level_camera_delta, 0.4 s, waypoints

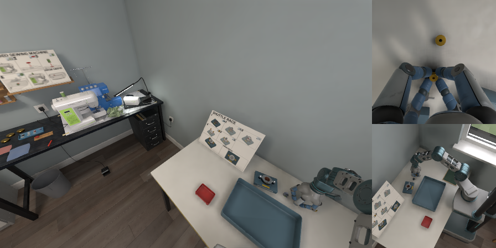R 650 795 283, 0 100 0, -90 0 -43, 18, tips 0 -19 157, 18 0 158, 0 18 157, -19 0 158. Base. Camera 1565, 0 62 78, 100 0 0

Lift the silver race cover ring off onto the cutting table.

R500500500500499500507t500497501i505500500m500504500r496500500 B500500500
